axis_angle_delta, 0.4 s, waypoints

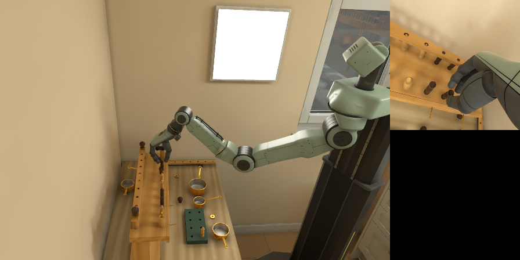R 658 -458 318, -10 7 -99, 80 -59 -12, 15, tips 19 39 149, 31 74 150, 8 73 149, -13 48 80. Base. Camera 1056 593 1147, -41 -76 -51, -89 45 5

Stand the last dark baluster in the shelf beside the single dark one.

position: 0.0 0.0 0.9; gripper: 0.6; thumb: 0.1 0.7 -0.1; index: 0.0 -0.5 0.0; middle: 0.0 -0.4 0.0; ring: 0.0 0.0 0.0
